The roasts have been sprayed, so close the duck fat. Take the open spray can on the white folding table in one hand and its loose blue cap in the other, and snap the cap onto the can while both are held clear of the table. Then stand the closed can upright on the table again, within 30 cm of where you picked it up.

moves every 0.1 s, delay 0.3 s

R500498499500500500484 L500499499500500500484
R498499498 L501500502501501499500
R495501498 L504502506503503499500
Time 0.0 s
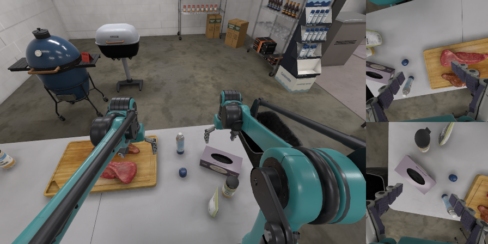C546 R549661374500600500401500487116e548560275 L459649345500600500401500487116e460557242

R489504497 L507506515506506497500
R482506497 L512510523510509496500
R475509496 L514514531513512495500
R469511495 L517515535515514494500
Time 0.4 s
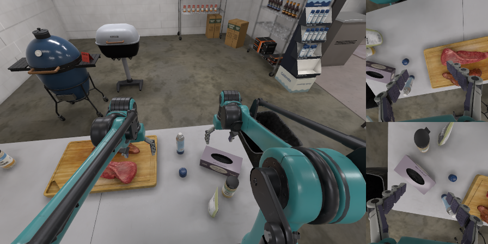C546 R548662374500600500401500487100e548560276 L460650347501600503401502490100e460557243

R465513493 L518516537515515494500
R463514493 L518516537516515493500
R462515493 L518517537516515493500
R462516494 L518517537516515493500
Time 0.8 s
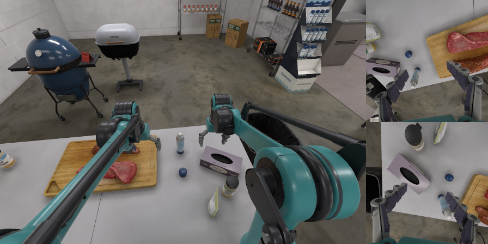C546 R536667372500600500401500487100e546561276 L466656361511597520401509509100e460557249

R463518493 L518518537516515493500
R464519494 L518519536516515493500
R465522494 L518521534516514493500
R467524494 L518523532516514493500
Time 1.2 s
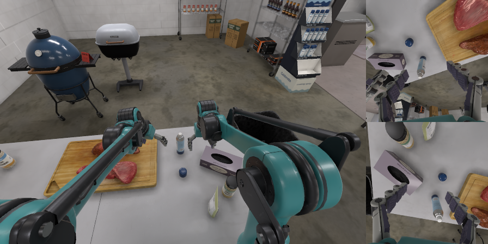C546 R523674370501600500401501487100e543562279 L472663374523591534405513529100e460559258

R470527494 L518525530516515493500
R473530495 L517528528516515494500
R477533496 L517530526516515494500
R481536496 L517532523516514494500
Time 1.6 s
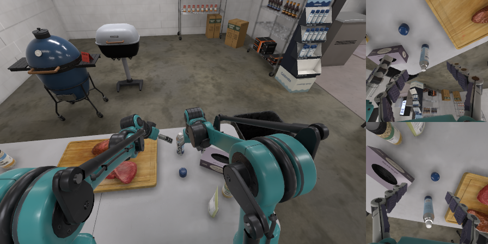C546 R512683368500600500401500487100e538564284 L479672386538581545413514548100e459563270

R486537497 L516534520515515493500
R491537497 L515536517515515493500
R494534498 L514536514515515494500
R497530499 L513536511514514494500
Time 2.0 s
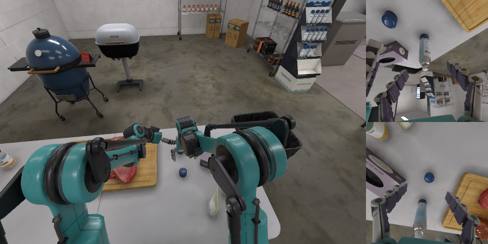C546 R506694367500600500401500487100e533568292 L484682393550570551423509563100e457571287

R499523499 L511530507512512495500
R500516499 L508523504509509496500
R500509499 L504514501
L502506500502503499500
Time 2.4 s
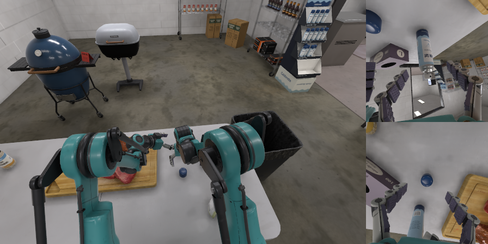C546 R504706366500600500401500487100e530574299 L489695398564557552435502576100e454585303

L501501499501501500500
hold
hold
hold
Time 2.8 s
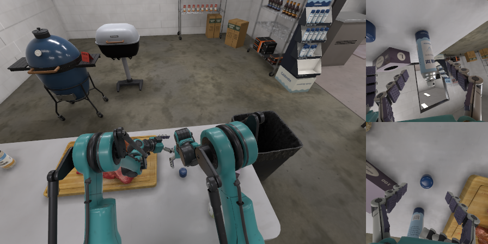C546 R504709366500600500401500487100e529575301 L490699399567553552439500579100e453590307

hold
R501498499
R501497498 L501497499
L501496499
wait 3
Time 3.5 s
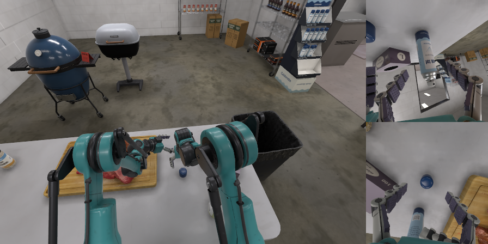C546 R504708366500600500401500487100e529575301 L490699399567553552439500579100e453590307

R500504500 L504502503
R500511500 L509506506
R501523500 L517512513
R501532500 L522516517
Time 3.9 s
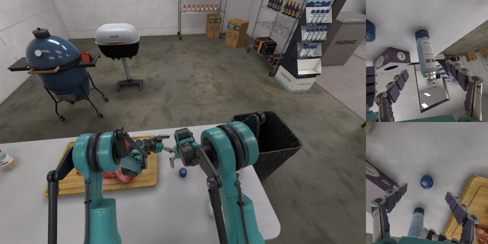C546 R504709366500600500401500487100e529575301 L490699399567553552439500579100e453590307

R501534500 L524517518
R500530500 L521515515499500500500
R500522499 L516511511
R500515498 L512507507
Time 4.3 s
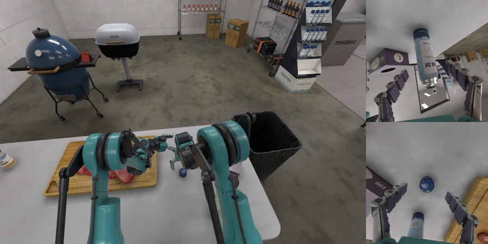C546 R505720366500600500401500487100e527581307 L497705405567553552439500579100e457596311

R500508498 L507503504
hold
hold
R500498499500500500460 L500499499501500500460
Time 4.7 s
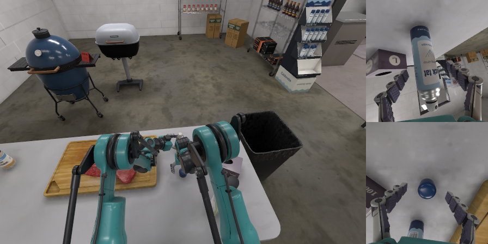C546 R504726366500600500401500487100e525586312 L501708408567553551439501579100e459600314

R500498500500500500460 L500499499501500500460
R500498500500500500460 L500498499500500500460
R501499500500500500460 L500498499
R501499499501500500460 L500498499500500500460
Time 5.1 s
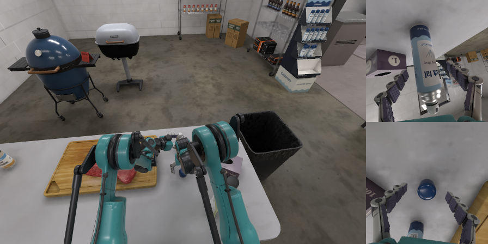C546 R504726366500600500401500487081e525586312 L501708408567553552439500579093e459600314

R500499499501500500460 L500498499500500500460
R500498499500500500490 L500498499500500500460
R500498499500500500490 L500498499500500500490
R500499499500500500490 L500498499500500500490
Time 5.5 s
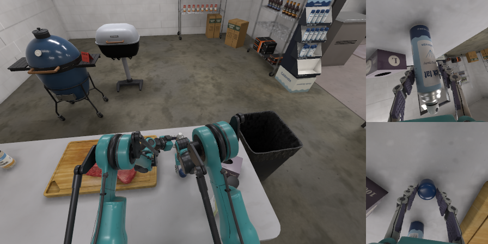C546 R505726366500600500401500487049e525586312 L501708408567553552439500579051e459600314

L500498499500500500490
hold
hold
hold
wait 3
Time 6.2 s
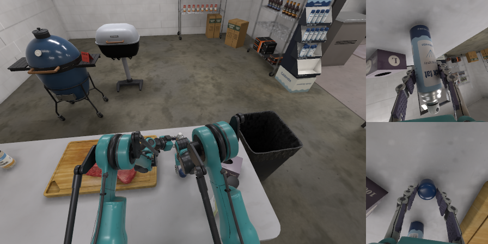C546 R504726366500600500401500487049e525586312 L501708408567553552439500579051e459600314

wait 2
R500491499 L500497498
R500481500500501500500 L500495498
R500465500500503500500 L500493498
R500453501500506500500 L500490499
R500443502500510500500 L500488499
R499438504501512500500 L500486498
R499435505501514500500 L499483495
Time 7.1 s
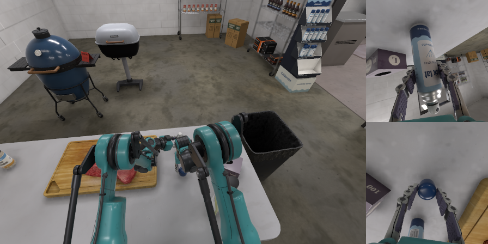C546 R504716366500600500401500490049e527580306 L501707408567553552439501579051e459599313

R499435506501515500500 L499481493
R499434507500516500500 L499479490
R499435508500517500500 L500479488
R498435509501517500500 L499480485
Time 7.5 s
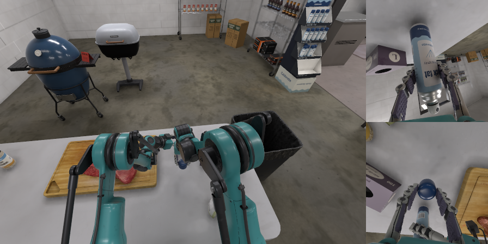C546 R504697368500600500400500503049e532569293 L501703407567553551439501579051e459595311

R497436512501517500500 L499482483
R496439519501516500500 L499485481
R494445528500515500500 L499487482
R493461539500514501500 L499490484
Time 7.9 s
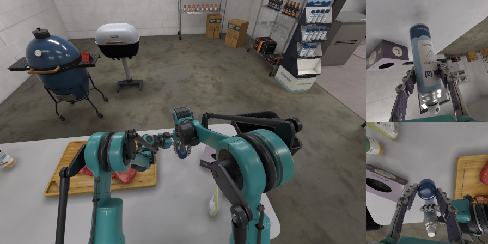C546 R504675371501600500403501523049e536564283 L501696403567553552439501579051e459588306

R491478546501512501500 L499491486
R492493542501508500500 L500493488
R494500531501505500500 L500494489
R497501516501503500500 L500495491
